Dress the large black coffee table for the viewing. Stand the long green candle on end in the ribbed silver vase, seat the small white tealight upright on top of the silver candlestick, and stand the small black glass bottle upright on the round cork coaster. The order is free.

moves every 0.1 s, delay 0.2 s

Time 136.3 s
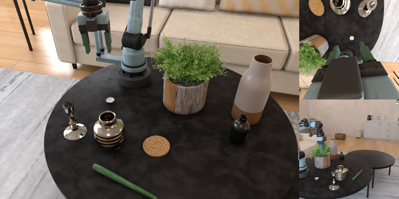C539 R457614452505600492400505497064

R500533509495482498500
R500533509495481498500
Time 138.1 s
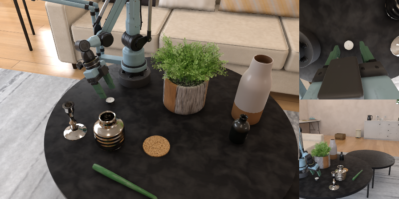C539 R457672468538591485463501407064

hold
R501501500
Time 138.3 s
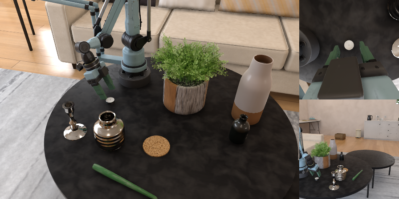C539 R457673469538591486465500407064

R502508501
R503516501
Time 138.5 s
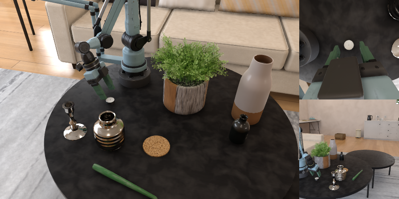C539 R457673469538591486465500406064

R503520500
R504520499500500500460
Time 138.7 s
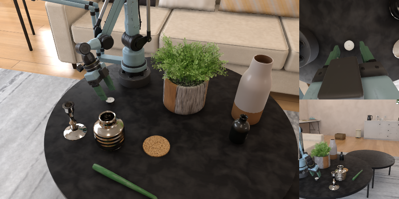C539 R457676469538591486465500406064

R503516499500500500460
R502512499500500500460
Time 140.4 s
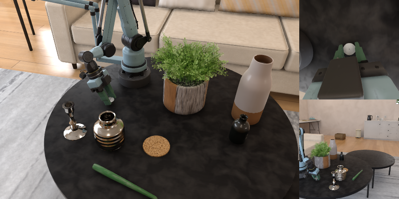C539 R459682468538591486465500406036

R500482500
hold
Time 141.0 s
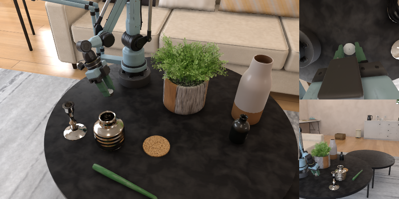C539 R459672468538591486465500406036

R484476475500503500500
R480470469500504500500
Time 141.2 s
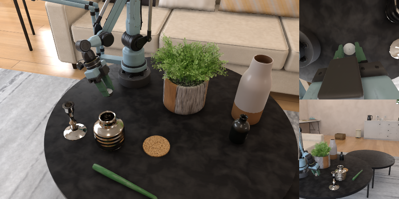C539 R458670467538591485464500407036

R477466465500505500500
R476466463500505501500
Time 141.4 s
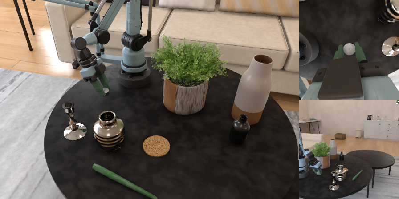C539 R454665461538591485462500408036

R475466461499506501500
R475467461499506500500
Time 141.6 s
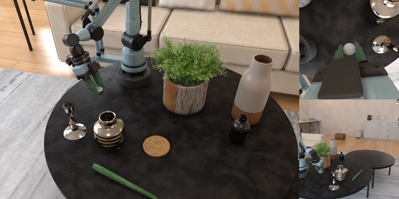C539 R449658454537592484459501409036

R475468461499506500500
R474471460500505500500
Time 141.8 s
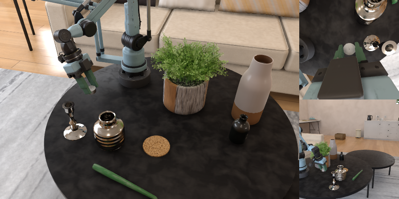C539 R444651446536592482455500411036

R475479461500505500500
R477488464499505499500
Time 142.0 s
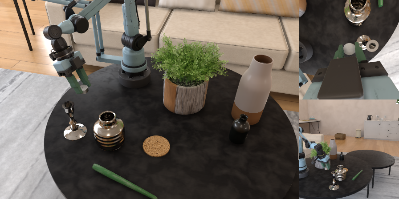C539 R439644438535592481452500413036

R482502473
R488513482499502500500
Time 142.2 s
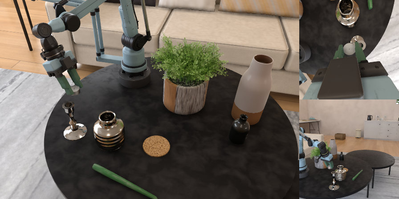C539 R434640430535592480449501414036

R494519491
R498518497
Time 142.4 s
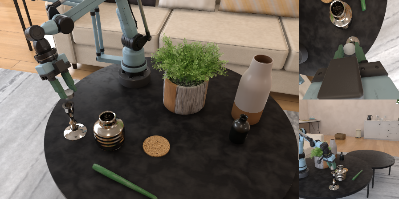C539 R430641425535591479447500415036

R500515500
R500510500
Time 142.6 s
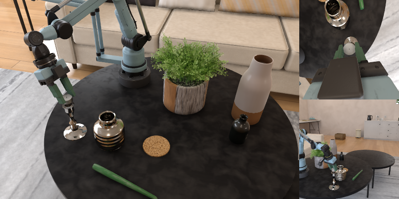C539 R430645424535591478447500416036

R500505500
hold
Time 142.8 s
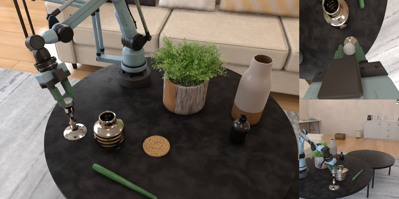C539 R430648424534591478446500416036

hold
R500501500500500500524
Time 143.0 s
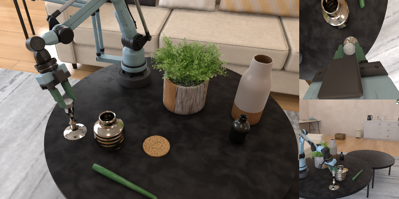C539 R430648424534591478446500416036

hold
hold
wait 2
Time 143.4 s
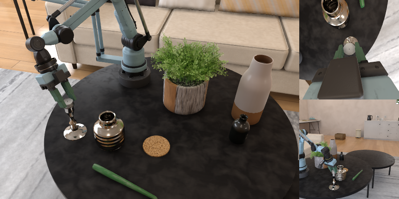C539 R430649424534591478446500416039

hold
hold
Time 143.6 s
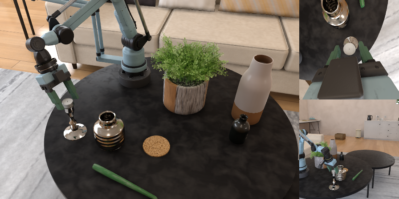C539 R430649424534591478446500416060

hold
R498489501
R497479500
R502479491
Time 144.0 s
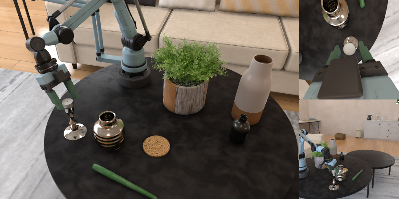C539 R430649424534591478446500416060

R509487478500499500500
R519499464
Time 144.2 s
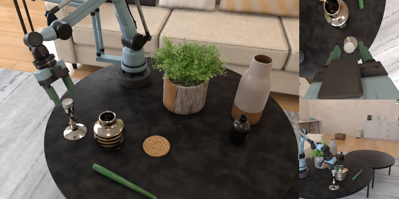C539 R429644424534591478446500416060

R526508456500499499500
R532515453
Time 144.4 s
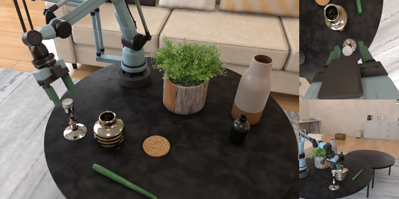C539 R431642418534591479447500415060

R534518453499499499486
R536519456
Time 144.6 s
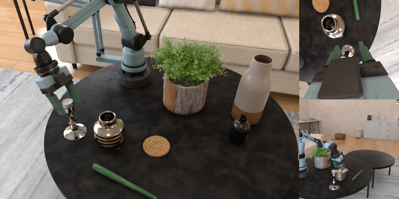C539 R437644409535591479448501415060

R538520457499499500500
R539521459499499500500
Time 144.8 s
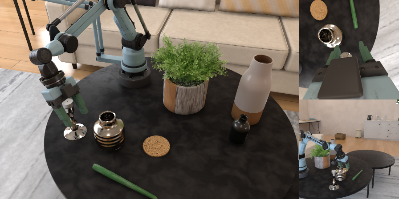C539 R444648399536591479448500414060

R540522461499499499500
R541522463
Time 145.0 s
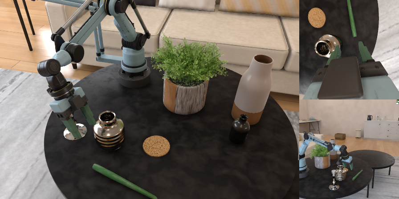C539 R452652391536591479449500414051

R543523464
R544523465499499499500
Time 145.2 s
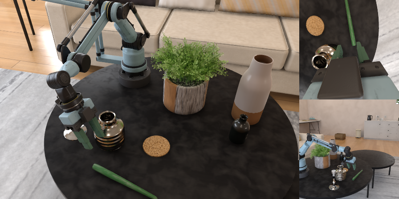C539 R460656383537591479449500414046

R545523468
R546523469
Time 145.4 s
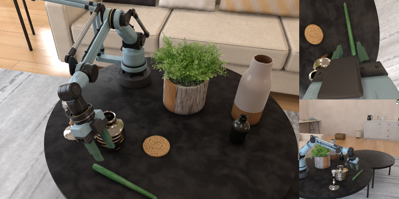C539 R469661376537591479450500414046

R546522472500499500500
R538518478
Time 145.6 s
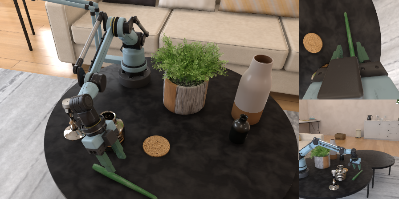C539 R478666369538590479450500413046

R530513485499499499500
R518508491
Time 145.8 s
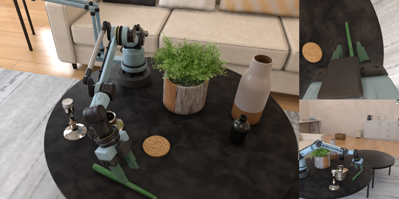C539 R487670364538590479451500413046

hold
hold
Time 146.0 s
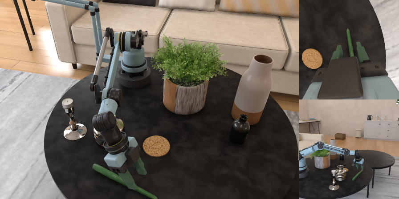C539 R493673361538590479452500412046

R500500500
hold
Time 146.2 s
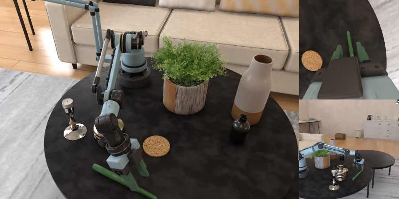C539 R494673360539590479452500412046

hold
R502508499
R503516498
R504522497
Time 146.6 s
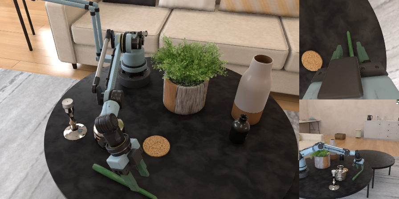C539 R494673360539590479452500413046

R504522498500500500460
R504518498500500500460
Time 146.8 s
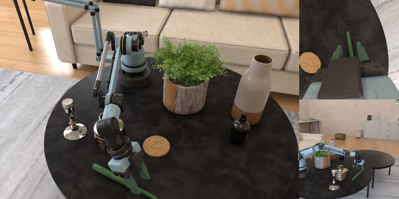C539 R495677360539590479452500412046

R502512499500500500460
R501506499500500500460
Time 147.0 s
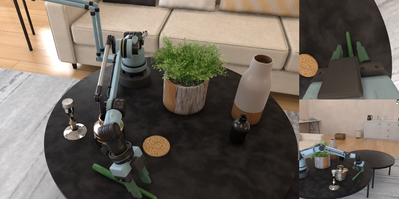C539 R495682359539590479452500412046

hold
hold
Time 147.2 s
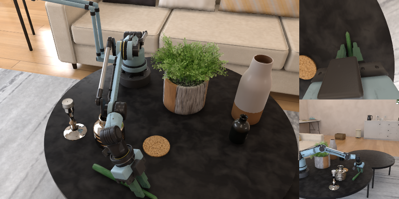C539 R496684359539590479452500412018

hold
hold
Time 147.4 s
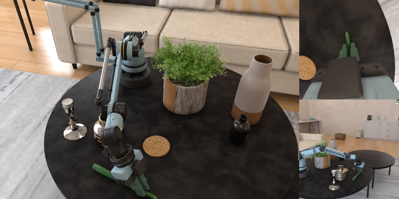C539 R496684359539590479452500412013

hold
R500489500
R500477500
R500470500
R500472500
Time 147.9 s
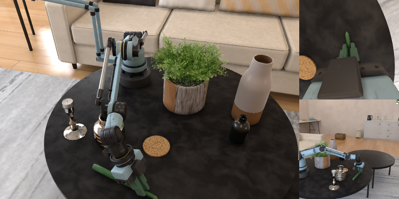C539 R496682359539590479452500412013

R500482500
hold
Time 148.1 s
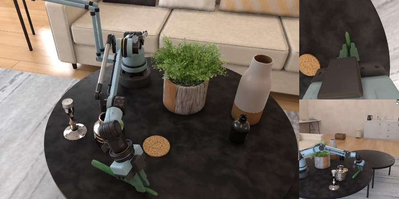C539 R496675359539590479452500412013

hold
hold
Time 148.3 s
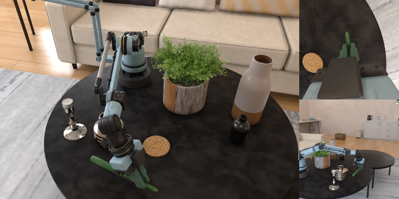C539 R496672359539590479452500412013

R498493498498503502500
R497486495494506503500
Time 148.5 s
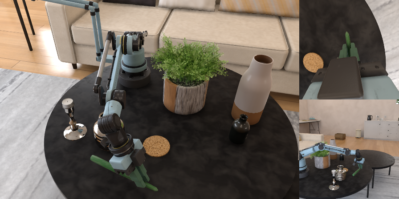C539 R496672359539590479452500412013

R496481492490510504500
R494479490488512504500
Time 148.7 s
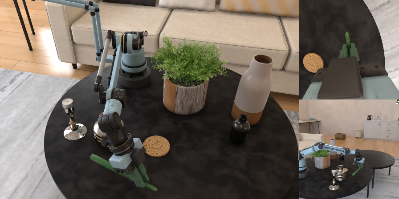C539 R495670358537590476449498414013

R493478491487514504500
R492477491486514505500
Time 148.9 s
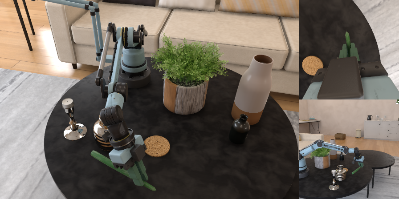C539 R494666357532588466443490418013

R492476492486514505500
R492475493486514505500
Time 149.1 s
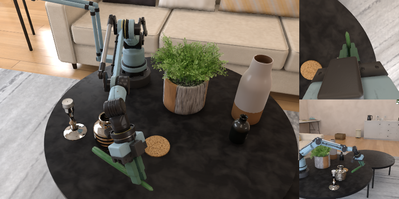C539 R493662355526586455436481426013

R492475495486514505500
R492474496486514505500
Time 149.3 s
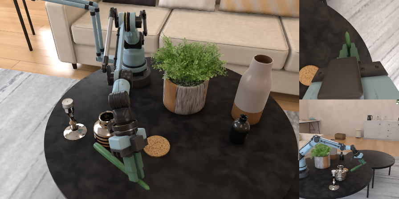C539 R491657353518581445430471435013

R492474497486514505500
R492474498486514505500
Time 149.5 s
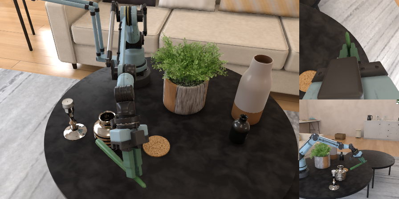C539 R490652352510576436425463445013

R492474500486514505500
R492474502486514505500
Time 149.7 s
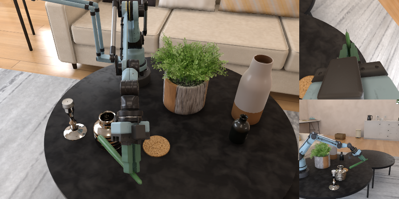C539 R488646352501569428422456457013

R492473504486515505500
R492473506485515505500
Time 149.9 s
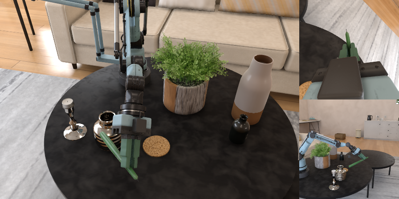C539 R486641352491562422420449469013

R492473508485515505500
R492474509486514505500
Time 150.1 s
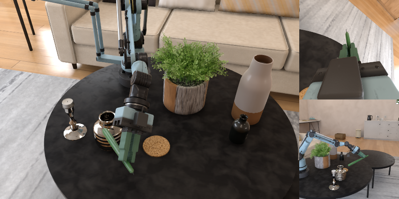C539 R485636353481554418419444482013

R492474510486514505500
R492474512486515505500
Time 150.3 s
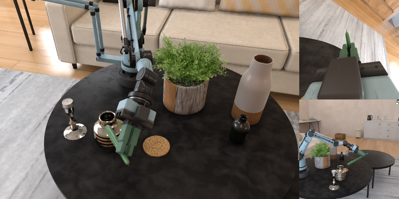C539 R483630354471544415420440497013

R493475514486515505500
R492475516486515505500
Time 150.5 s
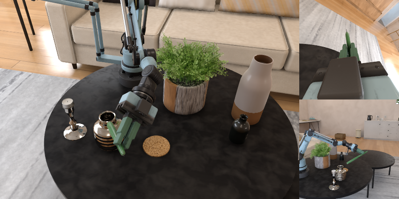C539 R481624357459532415423437514013

R492476519485514505500
R493477520485514505500
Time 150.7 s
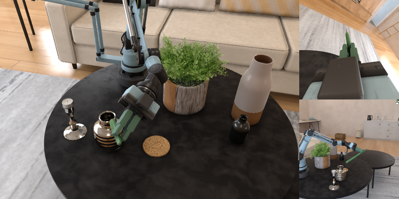C539 R480620360451525416426437524013

R493478521486514505500
R493479522486515505500
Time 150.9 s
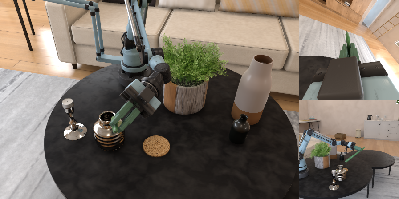C539 R478614365441512420433438541013

R492481524486515505500
R492482525486515505500
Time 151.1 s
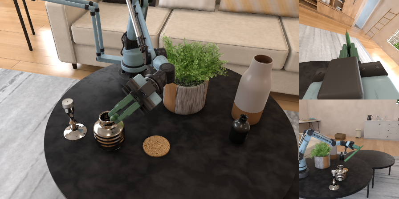C539 R477611368435505424438440550013

R492483527486514505500
R492484528486514505500
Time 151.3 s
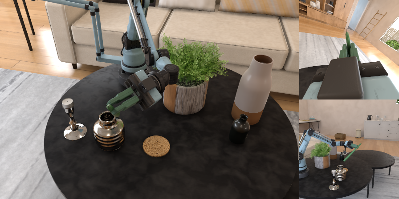C539 R476607373427495432446443562013

R492486528486514505500
R491487529486515505500
